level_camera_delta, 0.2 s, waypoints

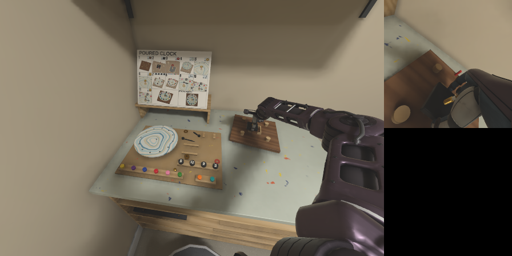R 338 460 546, 0 100 -1, 37 1 93, 35, tips 13 6 105, 13 69 105, 5 38 53, -9 35 47, -18 35 42. Base. Head -18 41. Camera 529, 0 66 75, 100 0 0

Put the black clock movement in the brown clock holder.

R528510517501499499485t501520498i501481497m500500500r500500500l500500500 B500500500 E501500
